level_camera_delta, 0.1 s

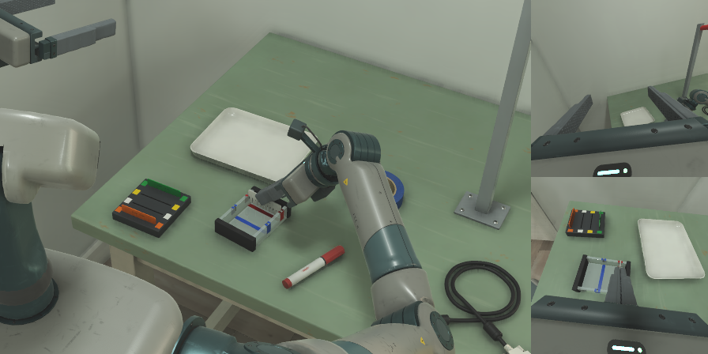R 20 1102 1216, -54 74 40, 59 -1 81, 0. L -278 707 1195, 63 19 76, 77 0 -64, 128. Camera 1148, 1 66 76, 100 -2 0

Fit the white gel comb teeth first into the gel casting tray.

R500506499500500500499 L500500500500500500500
